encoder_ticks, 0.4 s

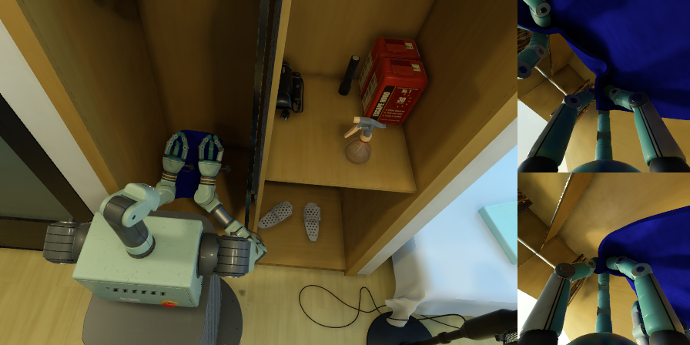R joints 21 13 -47 94 -88 -60 13, 579 -83 945, 82 -2 57, 23 92 -30, 9, tips 0 -12 147, 11 6 147, -11 7 146. L joints 24 15 -51 90 51 54 -88, 580 44 944, 76 -20 62, 65 23 -72, 0, tips 0 9 148, 3 -6 147, -7 -3 148. Torso joints 302. Camera -264 -253 2003, 55 -2 -83, 6 -100 6
2282,2194,1512,3123,1045,1361,2194,9,0,-12,147,11,6,147,-11,7,146,2321,2220,1470,3070,2624,2664,1049,0,0,9,148,3,-6,147,-7,-3,148,302

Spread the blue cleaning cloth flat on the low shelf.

2282,2194,1512,3123,1045,1361,2194,0,0,-3,146,2,2,147,-4,3,147,2321,2220,1470,3071,2624,2664,1049,46,0,-23,125,-30,18,112,31,18,112,302
